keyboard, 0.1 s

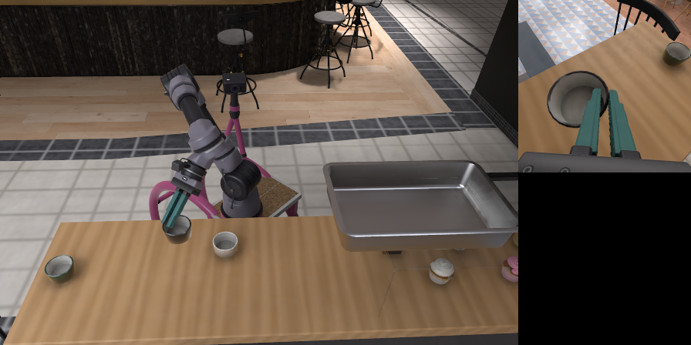R -242 798 766, -43 66 -61, -79 5 61, 10. Camera 973, 1 63 78, 100 -1 0

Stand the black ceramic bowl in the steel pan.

> d20 r14 q3 x10
